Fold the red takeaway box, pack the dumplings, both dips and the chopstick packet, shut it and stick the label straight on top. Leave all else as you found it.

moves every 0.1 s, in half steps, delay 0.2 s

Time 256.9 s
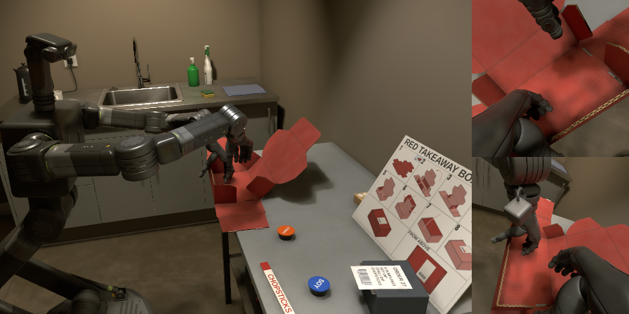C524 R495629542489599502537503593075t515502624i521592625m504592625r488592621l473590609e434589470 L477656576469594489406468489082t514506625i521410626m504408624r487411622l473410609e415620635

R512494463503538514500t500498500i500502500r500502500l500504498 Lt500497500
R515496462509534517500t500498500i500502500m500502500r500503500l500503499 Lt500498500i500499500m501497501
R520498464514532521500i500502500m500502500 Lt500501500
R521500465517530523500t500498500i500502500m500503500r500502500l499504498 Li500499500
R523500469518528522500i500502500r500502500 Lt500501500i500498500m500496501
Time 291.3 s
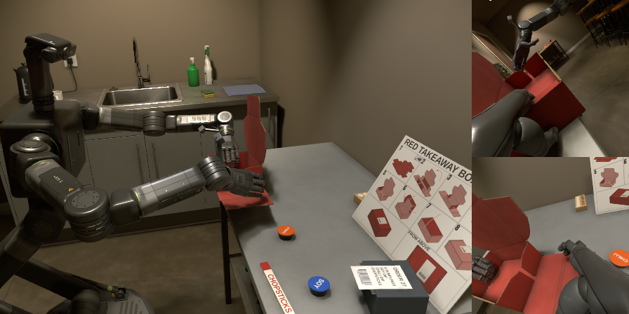C524 R495630516474556579596519518096t515464606i521630607m504631608r487631604l470623585e414608438 L486659600504593463495537593002t517458621i520440625m504441625r488440620l473440609e411623641

L496544499492500503500
L496546499493500505500
hold
hold
Rl500501499
Rl499502498 L496536496502498504500
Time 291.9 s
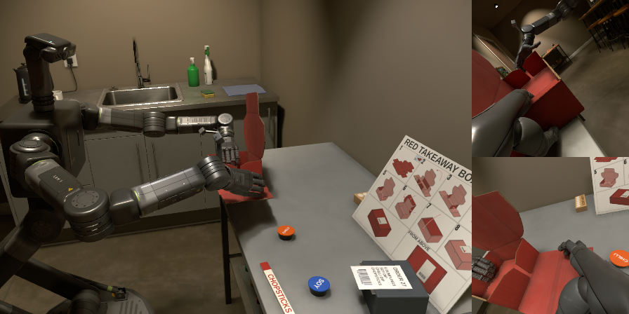C524 R495630516474556579596519518096t515464606i521630607m504631608r487631604l470624585e414608438 L487660600504591459495542591002t517457621i520439626m504440625r488440620l473440609e412624639

hold
L496536499
hold
L494538500500500506500
L496542502493500505500
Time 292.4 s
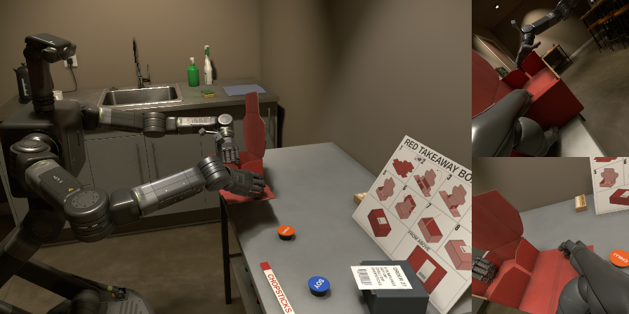C524 R495630516474556579596519518096t515464606i521630607m504631608r487631604l470625584e414608438 L487661599504591458495542591002t517456621i520439626m504440625r488440620l473440609e412624640

L496544502493500505500
L496544502496498504500
Rl500501498
hold
Rl499502497
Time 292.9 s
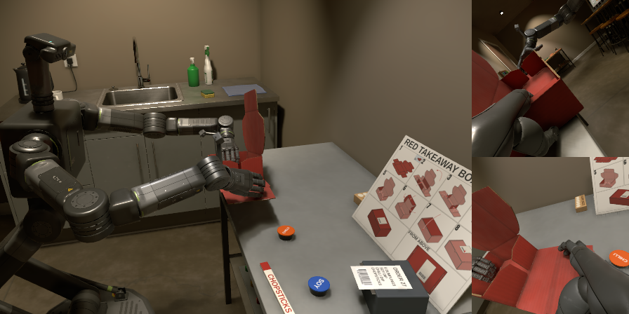C524 R494630516474556579596519518096t515464606i521630607m504631608r487631604l470625584e414608438 L487661599505588454496547588002t517456621i520438626m504440625r488440621l473440609e412624638

Rl499501498
hold
Rl500501499
Rt516511508i501502499m500501501l500501499
Rt548540510i502505497m500506501r499503499l499501499
Rt565573497i504508495m500516498r498506498l497500500
Rt549597474i504509493m500520493r496511495l495500500
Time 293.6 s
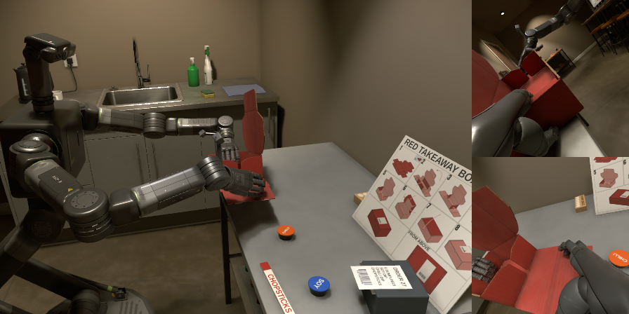C524 R494630516474556579596519518096t525469611i522631606m504632608r487631604l470624584e414608438 L487661599505588454496547588002t517456621i520438626m504440625r488440621l473440609e412624638

Rt503599460i503506495m501512496r496510495l495499501
Rt478569469i502504496m501503499l496498502
Rt472536484m500501500r499500500l497499500
Rt485509499i497495506m500493506r500497503l497499500
Rt492489510i491464526m499458522r501473517l499492508
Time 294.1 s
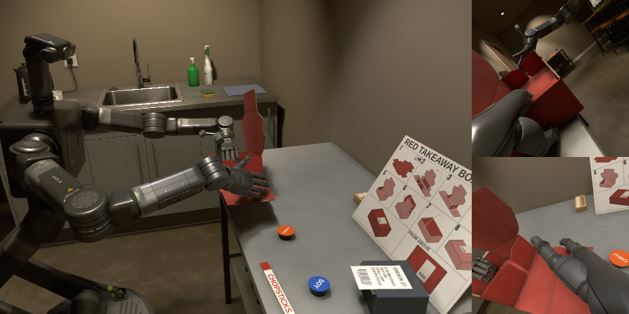C524 R494630516474556579596519518035t569596576i527642598m505651604r483644598l465623586e414608438 L487661599505589454496546588002t517456621i520438626m504440625r488440621l473440609e412624638

Rt488473514i490432530m500411508r503429517l503462519
Rt477460509i495419518m502406470r506405481l510427505
Rt467456495i499445503m502439450r506428454l512427471
Rt476468494i500475497m502480463r504470453l506457456
Rt487483495i500493498r501495477l505491464 Lt501480490i500519493m501511496l500502500
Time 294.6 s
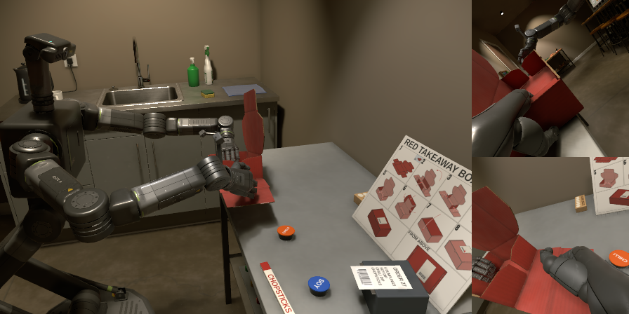C524 R494630516474556579596519518000t542570588i517567629m505552599r488553603l473564600e414608438 L487661599505589454496546588002t517456621i520438626m504439625r488439621l473440609e412624638

Rt494497497i500496499m500500496r500500492l503502483
Rt498499499r500500497l501503492
Rt498499499m500500499l501499501
R502498504499498499500i500499500l500500502
R497486506494490489500l500499503e503486500
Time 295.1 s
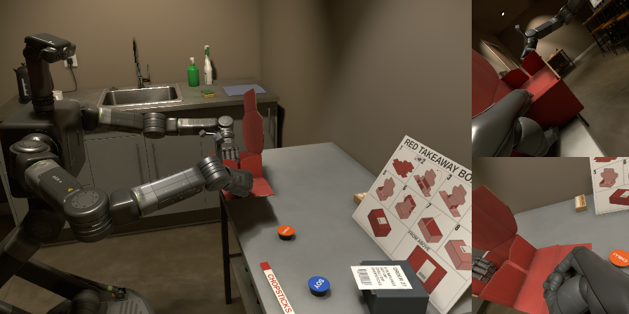C524 R495630516474556579596519518000t523545581i517549625m506544574r490540566l477541554e414608438 L487661599505588453496547588002t517456621i521438626m504439625r488439621l472440610e412624638

R493472507490480478500i500499500l500500502
R489462506487474472500l500498503
R489460506487472472500t499500499 Ll500503499
R488460508487472472500
R489462509489472471500
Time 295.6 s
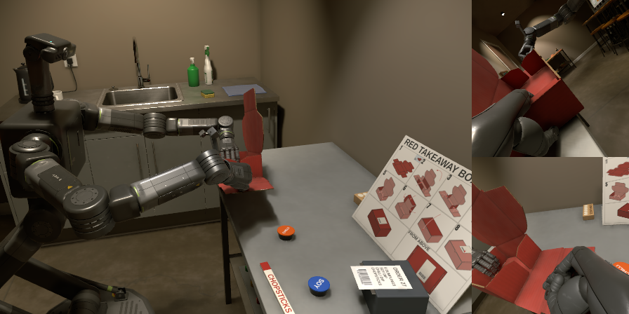C524 R492624516473566570595505532000t521544581i517547624m506544574r490540566l477539559e415605438 L487661599505588453496547588002t517456621i521438626m504439625r488439621l472440609e412624638

R488460508489472471500
R486460509487474472500
R485456513487474472500
R483458519487472472500
R483464528487472472500
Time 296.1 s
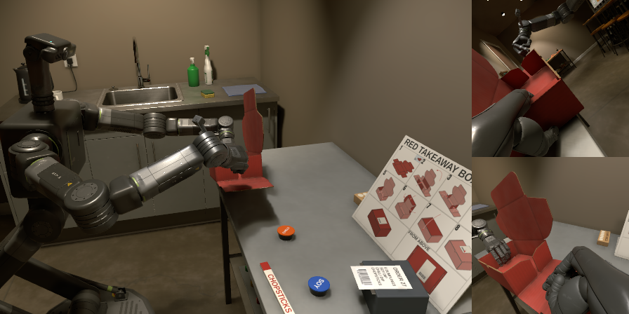C524 R488614518476579556584487553000t521544580i517547624m506544574r490540566l477538560e417602439 L487661599505588453496547588002t517456621i521438626m504439625r488439621l472441609e412624638

R483470533487476472500
R484478542485488472500
R481484550483504474500e497474497
R476494570483518477500e499466499
R472498588482526478500e511460515
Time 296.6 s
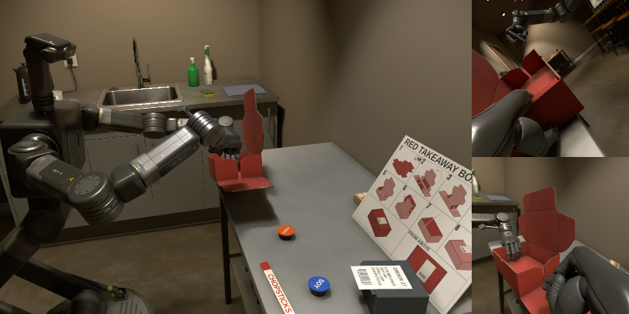C524 R485608524487589543571478567000t521545580i517547624m506544574r490540566l477538560e418598441 L487661599505588453496547588002t517456621i521438626m504439625r488439621l472441609e412624638

R470502605482528478500
R469502612482530478500
R471508615482528478500
R476510616483528480500
R484516615485522484500
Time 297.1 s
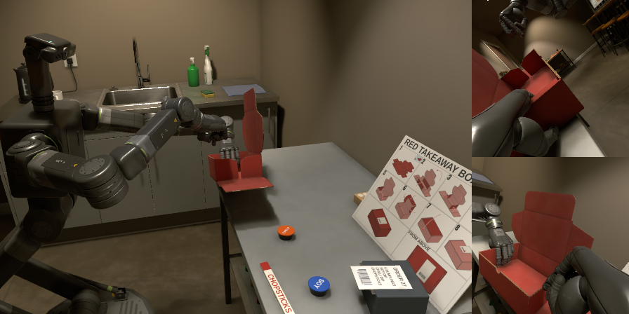C524 R477609549515595527580473553000t521545580i517547624m506544574r490540566l477538560e425588451 L487661599505588453496547588002t517456621i521438626m504439625r488439621l472441609e412624638

R488524614485514489500e544478618
R494532614484510494500e536482624
R494536616484510494500e528488633
R496538618484510494500e518494638
R496536618484510494500e505494643
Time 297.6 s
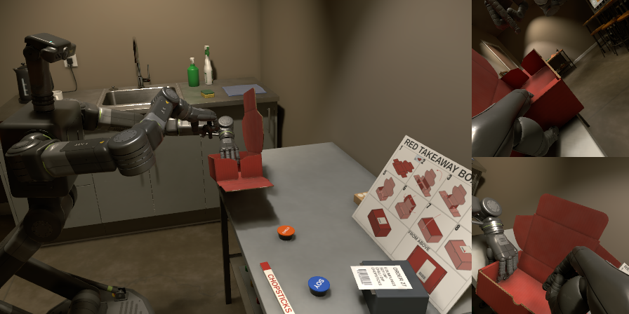C524 R475614574526596513584471547000t521545580i517547624m506544574r490540566l477538560e436584481 L487661599505588453496547588002t517456621i521438626m504439625r488439621l472441609e412624638

R497536613486510495500e494498640
R495536604487508494500e485502630 L494542500
R498546574490506496500
R501552541494504497500
R506558508
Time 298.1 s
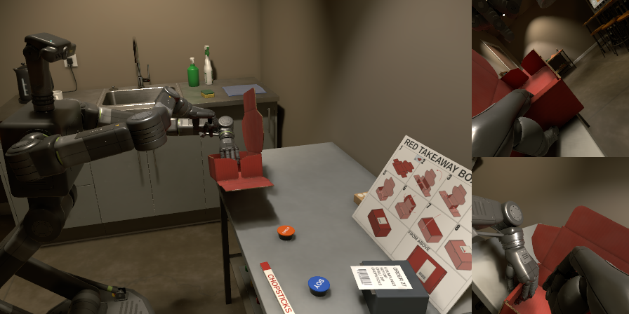C524 R473624602531595497586473544000t521545580i517547624m506544574r490540566l477538560e435584513 L487661599505588453496548588002t517456621i521438626m504439625r488439621l472441609e412625638

R505560491e508556494
R505542488e508548488
hold
hold
hold
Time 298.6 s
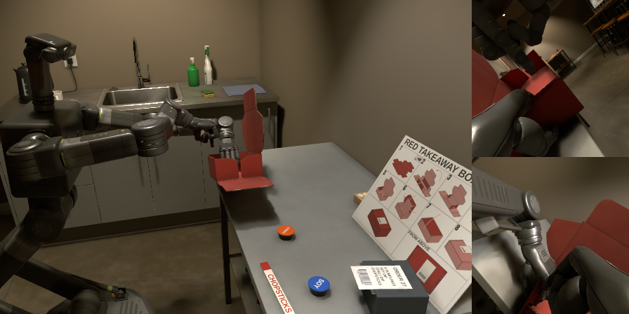C524 R474635603532595497586473543000t521545580i517547624m506544574r490540566l477538560e435593514 L487661599505588453496548588002t518456621i521438626m504439625r488439621l472441609e412625638

hold
hold
R504502496
hold
R504502496
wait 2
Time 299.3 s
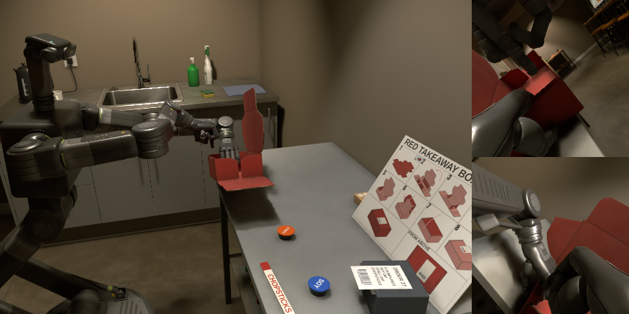C524 R474635602532595497586473543000t521545580i517547624m506544574r490540566l477538560e436593514 L487661599505588453496548588002t518456621i521438626m504439625r488439621l472441609e412625638

hold
R504512498
R504524496497500500500
R505532494
R505528494e501526499
R506520497
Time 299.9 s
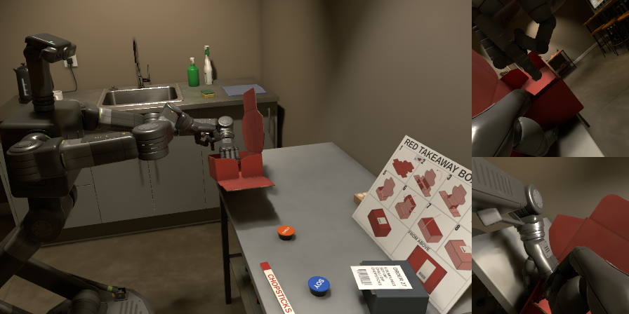C524 R474638602532595495586473543000t521545580i517547624m506544574r490540566l477538560e436595513 L487661599505588453496548588002t518456621i521438626m504439625r488439621l472441609e412625638

R504508498500500500500
hold
R501502499
Ri500502501
R503506497
R504510496
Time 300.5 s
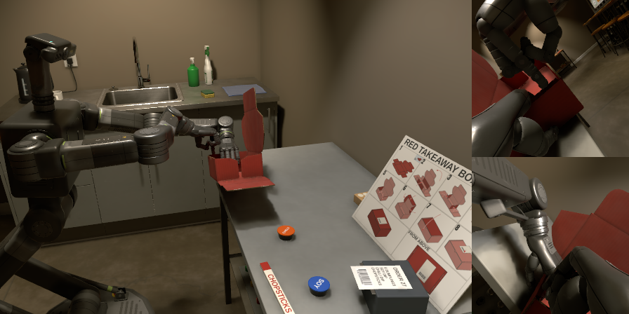C524 R474641601532595495586473543000t521544580i517547624m506544574r490540566l477538560e436598513 L487661599505588453496548588002t518456621i521438626m504439625r488439621l472441609e412625638

R504516496
R505522494
R504524493
R505526491i499502500
R507528493
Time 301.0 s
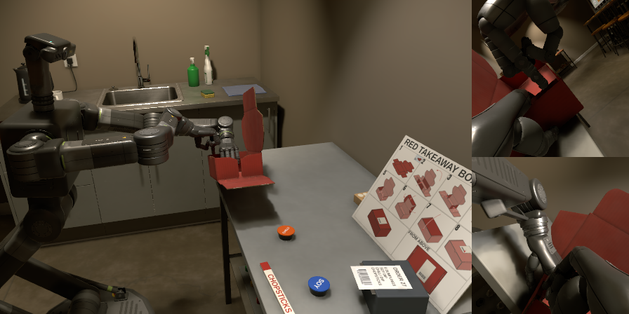C524 R474641601533594496586472543000t521545580i517548625m506544574r490540566l477538560e436598513 L487661599505588452495548588002t517456621i521438626m504439625r488439621l472441609e412625638

R508530491i499500500
hold
hold
R508530491
hold
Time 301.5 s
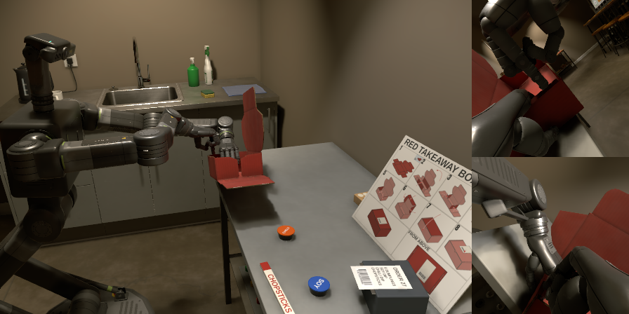C524 R474641601533594497585471544000t521545580i517548625m506544574r490540566l477538560e436598512 L487661599505588452495548588002t517456621i521438626m504439625r488439621l472441609e412624638

R508530491
hold
hold
hold
R509532490
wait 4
R510508495497504506500
R510484498
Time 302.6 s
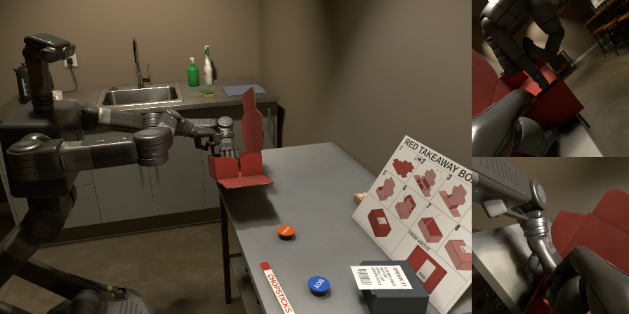C524 R474641601533594497585471544000t521545580i517548625m506544574r490540566l477538560e436599512 L486661599505588452495548588002t517456621i521438626m504439625r488439621l472441609e412624638

R508462494500504506500
R503440484504502504500i500499500 L496540499509498505500
R496436453510500504500i500499500e510470444 L497532494519498506500
R494436427513498504500e511468410 L497522489530498508500
R493438407517498505500 L499512483540498509500
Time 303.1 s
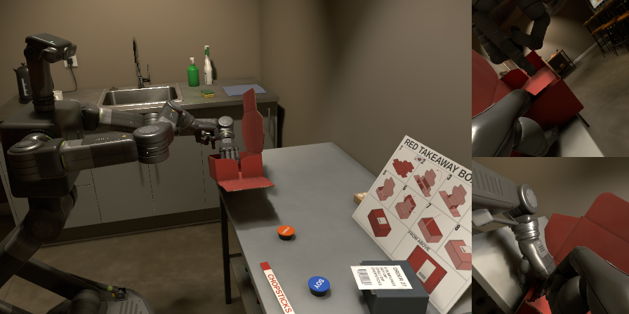C524 R474632598530595498587474541000t521545580i517548624m506544574r490540566l477538560e437594509 L487661599505589455495545589002t518456621i521438626m504439625r488439621l472441609e412625639

R494440403517496505500 L501504482543498506500
R498452398516498506500 L499496480544500505500e510470501
R505462396516500509500 L499490483543500504500e513464498
R516478393517504510500 L498484485540498504500
R523490391519504512500e472518385 L499480489536498503500
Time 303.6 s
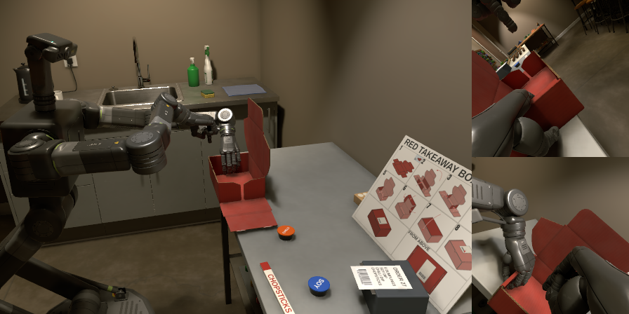C524 R474619575526596512588472539000t521544580i517547624m506544574r490540566l477538560e437592481 L487660597500599488494512599002t518457621i522438626m504440626r488440620l472442609e414618640

R529502388518506513500e465522390 L498484493526498502500
R533504387519506515500e458524394
R533510389519508515500e454528404 L497500500503500500500t501477488i499517493r500501500
R536510392519508512500e449526410
R533520395518508513500e447526419
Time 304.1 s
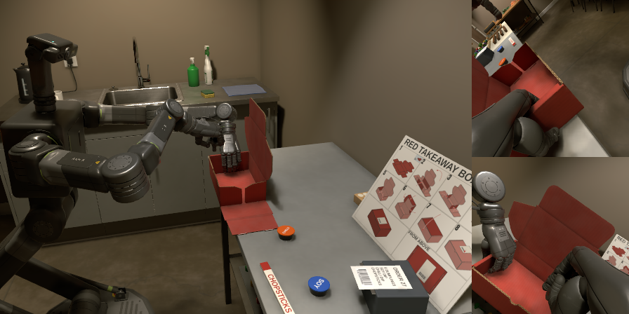C524 R480618548516595527592476530000t521544580i517547624m506544574r490540566l477538560e427597454 L487657596499600505493495600003t518458622i522439626m504441626r488441620l472443609e415613638

R532528397519508515500e446526426
R529542402521508516500e447528436
R531552404522510517500
R530560408522512517500
R527560414521512516500
